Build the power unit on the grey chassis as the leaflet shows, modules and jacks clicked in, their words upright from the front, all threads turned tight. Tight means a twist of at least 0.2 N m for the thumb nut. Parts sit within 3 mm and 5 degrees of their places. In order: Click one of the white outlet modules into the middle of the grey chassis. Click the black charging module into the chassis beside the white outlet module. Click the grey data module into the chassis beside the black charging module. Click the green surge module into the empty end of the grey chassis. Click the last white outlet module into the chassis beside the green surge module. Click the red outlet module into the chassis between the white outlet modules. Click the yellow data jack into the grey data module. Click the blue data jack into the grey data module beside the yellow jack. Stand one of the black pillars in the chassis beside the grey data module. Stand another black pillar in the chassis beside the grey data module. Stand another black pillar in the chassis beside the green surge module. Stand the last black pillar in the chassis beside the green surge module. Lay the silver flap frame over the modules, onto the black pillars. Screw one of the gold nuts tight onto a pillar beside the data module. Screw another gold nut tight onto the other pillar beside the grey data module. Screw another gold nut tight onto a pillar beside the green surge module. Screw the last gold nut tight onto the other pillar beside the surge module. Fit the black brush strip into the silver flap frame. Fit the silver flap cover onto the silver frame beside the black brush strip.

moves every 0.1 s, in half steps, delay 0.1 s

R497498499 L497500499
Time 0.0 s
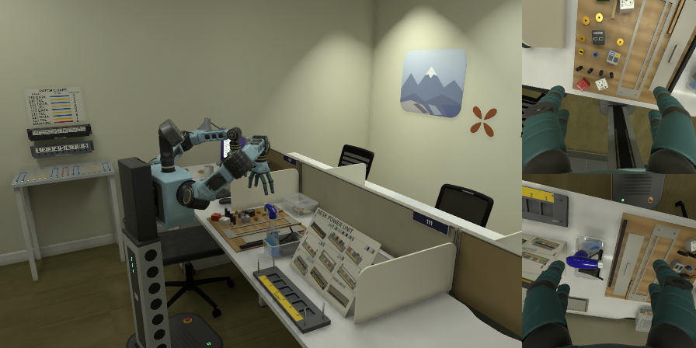C516 R497643692500600500439500579112t519434631i519566631m481566631r481434631e476593618 L461648775500600500561500420112t519566631i519434631m481434631r481566631e387605791

R497498499500502500500
R497496493500506500500
R498492484503516501500
R497486471503526501500
R497480458503540503500e482504464
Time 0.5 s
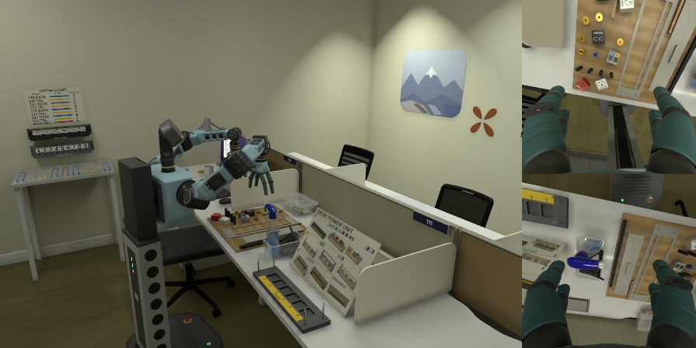C516 R497643691500600500442500581112t519434631i519566631m481566631r481434631e475594618 L461648775500600500561500420112t519566631i519434631m481434631r481566631e387605791

R494476446505552507500e476506454 L497498499
R489474440508564510500e470512445
R482474432510574513500e468522435
R476474428509584518500e468532429
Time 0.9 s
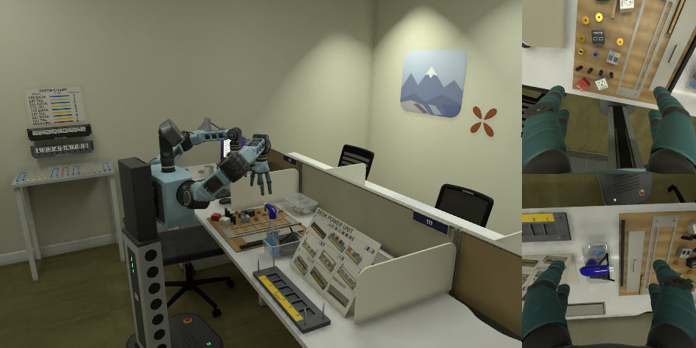C516 R496640684497600504463496593112t519434631i519566631m481566631r481434631e472595610 L461648775500600500561500420112t519566631i519434631m481434631r481566631e387605791

R467478427509590524500e469544426
R462482429512592530500e472558427
R463488437516588535500e479576429
R470494451522580539500e493596436
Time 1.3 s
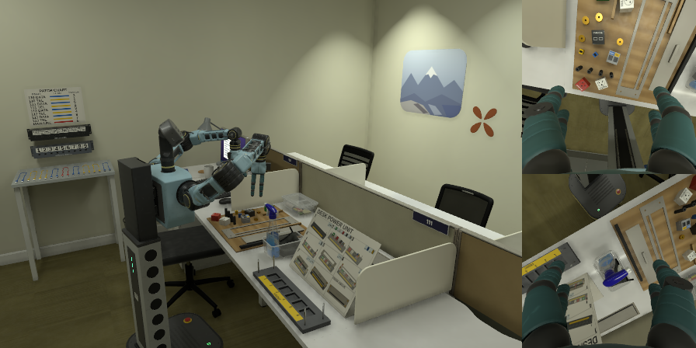C516 R492636673490599513509488599112t519434631i519566631m481566631r481434631e467602599 L461648775500600500561500420112t519566631i519434631m481434631r481566631e387605791

R477500473526570544500
R479504495527558547500e529618476
R477506518523546549500e544618498
R468502540517532549500
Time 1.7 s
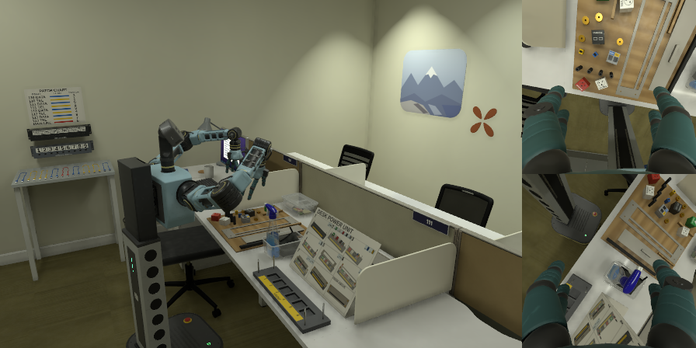C516 R488635668479592533551482584112t519434631i519566631m481566631r481434631e467618590 L461648775500600500561500420112t519566631i519434631m481434631r481566631e387605791

R457498562509520546500e576598552 Le500502500
R449490580503508540500e586580578 Le502500499
R441484596496498529500e590550600 Le502500499
R431476608488492520500e593520623 Le504500499
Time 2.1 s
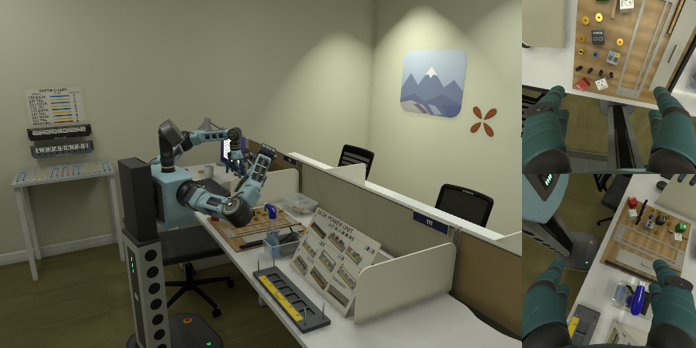C516 R483635675463581544567491574112t519434631i519566631m481566631r481434631e477635595 L461648775500600500561500420112t519566631i519434631m481434631r481566631e387605791

R421472612481488507500e584488633 Le504500499
R413472607475488497500e568456637
R407476598471490486500e550428635
R405482586467494476500e532412627
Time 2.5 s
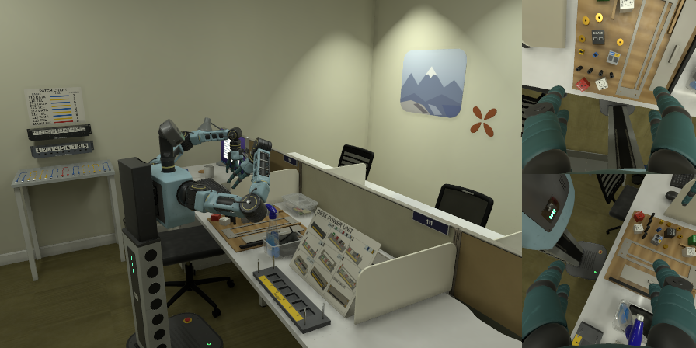C516 R473632692454582535563502577112t519434631i519566631m481566631r481434631e491636614 L461648775500600500561500420112t519566631i519434631m481434631r481566631e387605790

R410488573466500468500e513400617
R418496560466506462500e497394602
R431502548469510458500e483396588
R442506538473514457500e472400573
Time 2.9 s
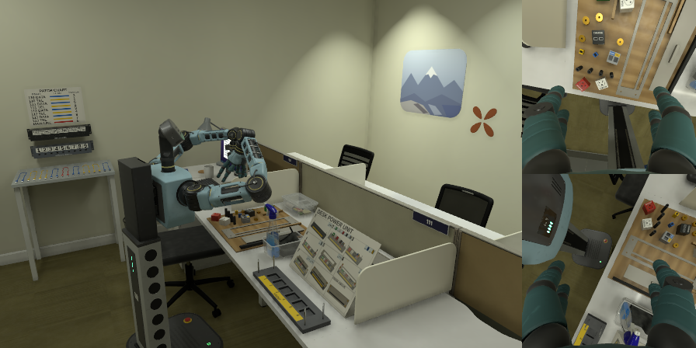C516 R459630704466592517563509578112t519434631i519566631m481566631r481434631e495621633 L461648775500600500561500420112t519566631i519434631m481434631r481566631e387604790

R456508530478514459500e466410561
R467508521482516464500e464422546
R478506515486514469500e466436535
R485504510491512476500e473452525
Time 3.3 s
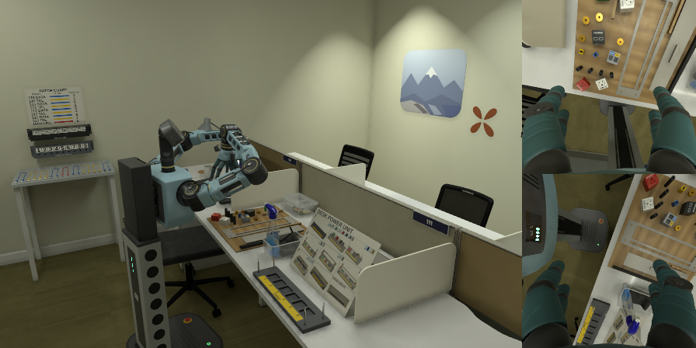C516 R452631710488599505569505572112t519434631i519566631m481566631r481434631e490606644 L461648775500600500561500420112t519566631i519434631m481434631r481566631e387605790

R491502505493508483500e481468516
R494502502
hold
R497500499
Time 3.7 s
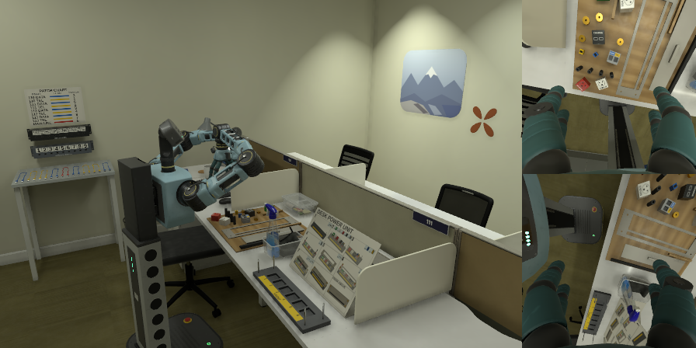C516 R451632711499600500574501568112t519434631i519566631m481566631r481434631e487600647 L461648775500600500561500420112t519566631i519434631m481434631r481566631e387604790

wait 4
R497498497
hold
hold
hold
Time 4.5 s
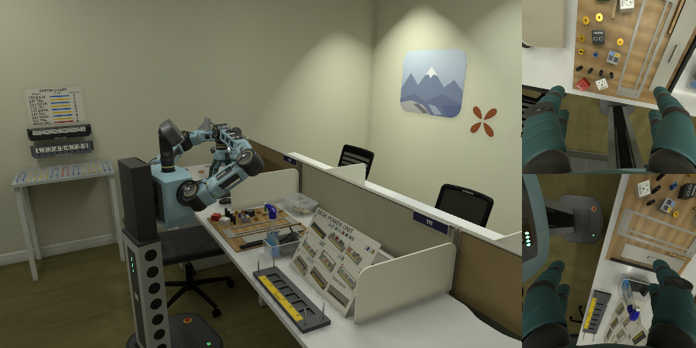C516 R450632711499600500574501568112t519434631i519566631m481566631r481434631e486600647 L461648775500600500561500420112t519566631i519434631m481434631r481566631e387605790

Rt500503500i500497500m500497500r500503500 L480498504500498500500
Rt500512500i500488500m500488500r500512500 L458498508500494500500
L427496516500490500500
R496502501t500511500i500489500m500489500r500511500 L401494521500486500500
R494516513499506498500t500511499i500490499m500490499r500510499 L381494525500484500500
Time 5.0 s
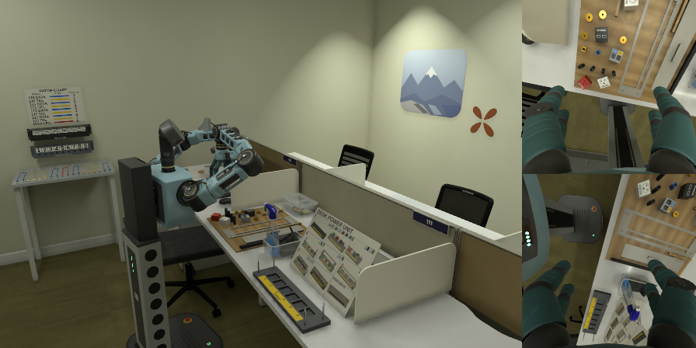C516 R451632711499600500574501568097t519444631i519557632m481557632r481443632e486600647 L457648776500600500562500422112t519566631i519434631m481434631r481566631e382605793

R491534527499512498500t500511500i500489500m500489500r500511500 L366494526500480500500
R488558547499528498500t500511500i500489500m500489500r500511500 L359494529500480500500
R485578566502540499500t500510500i500488500m500488500r500512500 L355494530499478503500
R481600584502556499500t500505500i500496500m500496500r500504500 L355494530499480503500
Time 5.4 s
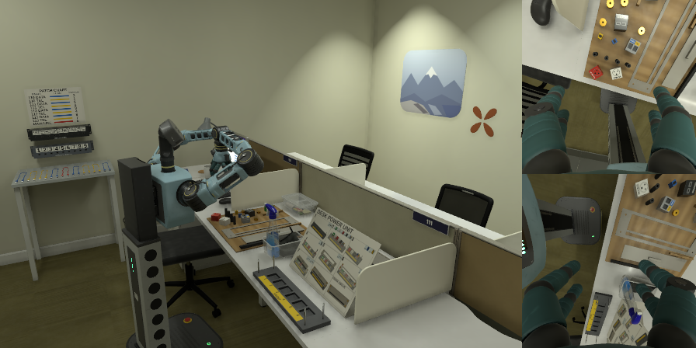C516 R450636714500600499577501563073t519457631i519545631m481545631r481455631e486600650 L438647781501600500570499428112t519566631i519434631m481434631r481566631e364607799

R477618597502566499500t500504500i500496500m500496500r500504500 L354494529499480503500e373544504
R477628606502572499500t500503500i500496500m500495500r500504500 L356494528499480503500e376550495
R477632607502576499500t500513498i500480497m500480497r500520497 L360494526499480503500
R478634609504576499500t500505499i500493499m500493499r500507499e466528605 L372494524500480504500
